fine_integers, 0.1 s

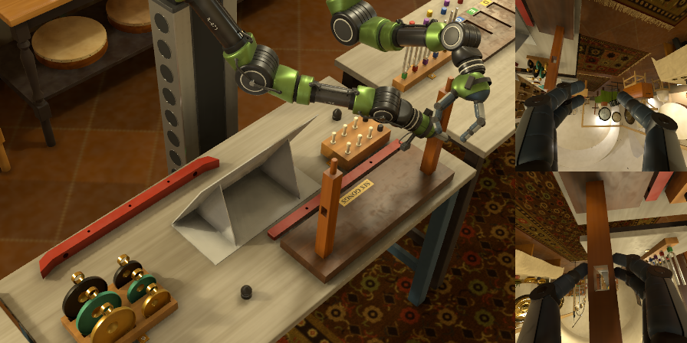R 621 242 205, 2 75 -66, -100 3 0, 31, tips 0 -25 145, 12 24 146, -12 24 146. L 747 71 400, 20 -75 -63, 97 22 5, 46, tips 0 32 146, 12 -31 147, -12 -31 147. Base. Camera 1314 -1160 1587, -49 49 -72, 70 71 1
62122,24159,20505,-16924,17430,7633,3113,0,-2456,14479,1152,2364,14609,-1152,2371,14618,74722,7067,39960,14845,18125,-6489,4608,0,3198,14567,1151,-3116,14700,-1151,-3123,14696,0,0,0

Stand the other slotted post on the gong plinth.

62103,24135,20497,-16927,17433,7634,3815,0,-2900,14475,1151,2806,14609,-1152,2813,14617,74744,7084,39956,14856,18136,-6473,4631,0,3206,14563,1151,-3133,14698,-1151,-3140,14694,1,2,1
